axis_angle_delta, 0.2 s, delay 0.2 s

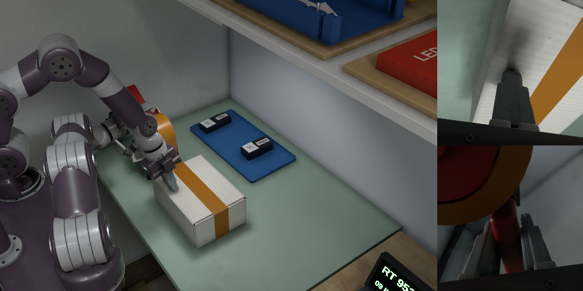R 508 260 223, 100 0 9, 8 52 -85, 26. L 407 12 119, 16 -21 -96, 99 2 16, 0. Base. Camera -114 -816 1027, 51 60 -62, 74 -67 -4

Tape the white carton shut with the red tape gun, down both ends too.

right position: 0.1 -0.5 -2.2; rotation: -0.99 0.10 -0.06 1.9; gripper: 1.6
left position: 0.0 -0.1 -0.6; rotation: -0.11 0.99 -0.08 0.3
base: 0.0 0.0 0.0
